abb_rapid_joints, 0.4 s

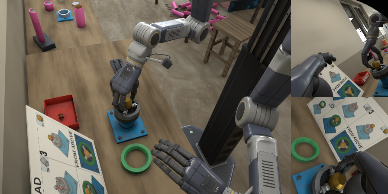R joints -35 5 9 100 5 -68 -9, 427 -6 135, 0 -1 -100, 83 56 -1, 43, tips 15 18 124, 24 75 125, 6 76 126, -10 40 66, -21 39 59. L joints 41 12 17 75 80 -115 -87, 387 281 206, 32 -69 -65, -44 51 -74, 96, tips 15 26 114, 21 -121 115, 4 -121 116, -13 -121 112, -29 -118 92. Torso joints 728. Base. Camera 578 496 761, -26 -61 -75, -94 33 6
T_ROB_R: MoveAbsJ [-34.9,5.0,9.2,99.8,4.6,-68.5,-9.1], vmax, fine, tool0;
T_ROB_R: g_MoveTo 42.6;
T_ROB_R: Set_thumb [14.7,17.6,124.3];
T_ROB_R: Set_index [24.0,74.8,125.3];
T_ROB_R: Set_middle [6.3,75.7,125.6];
T_ROB_R: Set_ring [-9.7,40.1,66.1];
T_ROB_R: Set_little [-21.2,39.1,59.5];
T_ROB_L: MoveAbsJ [40.6,12.5,16.6,75.0,80.3,-115.0,-87.4], vmax, fine, tool0;
T_ROB_L: g_MoveTo 96.0;
T_ROB_L: Set_thumb [14.9,26.1,114.5];
T_ROB_L: Set_index [21.1,-120.8,115.0];
T_ROB_L: Set_middle [4.1,-121.1,116.2];
T_ROB_L: Set_ring [-12.8,-121.2,112.3];
T_ROB_L: Set_little [-28.6,-117.5,91.7];
Set_torso [728.3];
Set_base [0.0,0.0,0.0];

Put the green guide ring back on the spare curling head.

T_ROB_R: MoveAbsJ [-25.6,16.9,13.7,86.7,29.8,-88.3,-65.3], vmax, fine, tool0;
T_ROB_R: g_MoveTo 42.7;
T_ROB_R: Set_thumb [14.9,17.7,124.3];
T_ROB_R: Set_index [24.0,75.0,125.3];
T_ROB_R: Set_middle [6.3,75.7,125.5];
T_ROB_R: Set_ring [-9.8,40.1,66.3];
T_ROB_R: Set_little [-20.8,38.8,59.6];
T_ROB_L: Set_thumb [15.1,27.0,113.9];
T_ROB_L: Set_index [21.6,-121.1,114.6];
T_ROB_L: Set_middle [4.1,-121.2,116.2];
T_ROB_L: Set_ring [-12.8,-121.3,112.3];
T_ROB_L: Set_little [-28.6,-118.0,92.2];
Set_base [0.1,0.0,0.0];
